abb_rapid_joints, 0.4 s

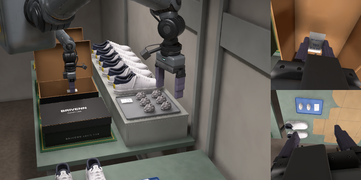R joints 2 117 -13 122 -66 17 122, 331 -489 521, 0 0 -100, 0 -100 0, 94. L joints 58 58 -117 66 -34 4 -90, 371 524 118, 0 0 -100, 26 96 0, 37. Torso joints 769. Base. Camera -319 -1342 1004, 47 78 -42, 85 -52 0
T_ROB_R: MoveAbsJ [1.7,117.1,-13.5,121.7,-65.9,17.1,121.7], vmax, fine, tool0;
T_ROB_R: g_MoveTo 94.0;
T_ROB_L: MoveAbsJ [58.3,57.6,-117.1,66.3,-33.9,3.6,-90.3], vmax, fine, tool0;
T_ROB_L: g_MoveTo 36.7;
Set_torso [769.0];
Set_base [0.0,0.0,0.0];

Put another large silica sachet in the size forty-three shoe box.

T_ROB_R: MoveAbsJ [1.7,117.0,-13.5,121.7,-65.9,17.0,121.7], vmax, fine, tool0;
T_ROB_L: MoveAbsJ [45.4,42.8,-116.9,40.2,-25.3,13.7,-90.8], vmax, fine, tool0;
T_ROB_L: g_MoveTo 34.6;
Set_base [-0.1,-0.2,0.0];
